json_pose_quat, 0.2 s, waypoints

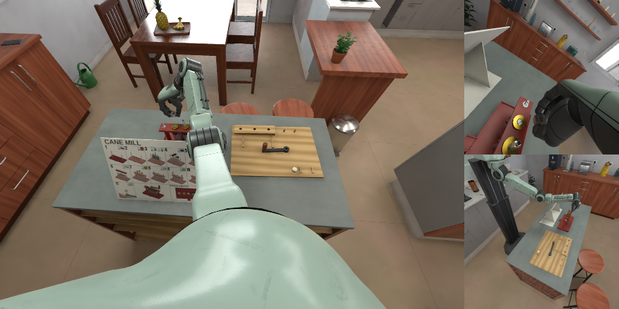R 709 415 204, 0 0 -100, 6 100 0, 21, tips 19 37 148, 31 76 150, 8 77 149, -13 52 67. Base. Head 11 56. Camera 100 14 848, 55 11 -83, 19 -98 0
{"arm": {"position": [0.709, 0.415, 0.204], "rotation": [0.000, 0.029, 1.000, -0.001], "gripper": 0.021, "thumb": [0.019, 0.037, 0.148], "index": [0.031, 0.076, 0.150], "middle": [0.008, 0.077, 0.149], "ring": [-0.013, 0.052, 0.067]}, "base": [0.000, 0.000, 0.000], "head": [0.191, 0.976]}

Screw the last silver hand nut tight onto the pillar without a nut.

{"arm": {"position": [0.671, 0.466, 0.197], "rotation": [0.000, -0.023, 1.000, -0.002], "gripper": 0.007, "thumb": [0.024, 0.073, 0.133], "index": [0.028, 0.056, 0.143], "middle": [0.007, 0.060, 0.142]}, "head": [0.184, 0.973]}
